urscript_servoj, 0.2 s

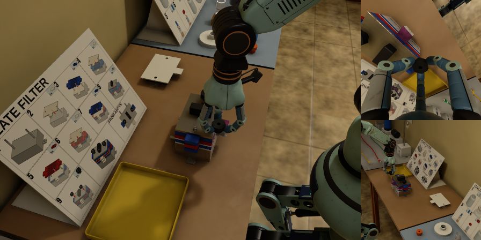R joints -24 -4 125 -6 48 -88, 307 132 150, 1 0 -100, -43 90 0, 29, tips 0 -23 146, 19 10 146, -20 11 146. Torso joints 147. Camera 176 647 707, 29 -63 -72, -91 -42 0
servoj([-0.4121, -0.0708, 2.1747, -0.1094, 0.8448, -1.5430])
rq_move(203)
set_thumb([0.000, -0.023, 0.146])
set_index([0.019, 0.010, 0.146])
set_middle([-0.020, 0.011, 0.146])
set_torso([0.147])

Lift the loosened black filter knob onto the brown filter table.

servoj([-0.4427, -0.1162, 2.2339, -0.1196, 0.8380, -1.0558])
rq_move(230)
set_thumb([0.001, -0.012, 0.141])
set_index([0.008, 0.002, 0.140])
set_middle([-0.008, 0.004, 0.141])
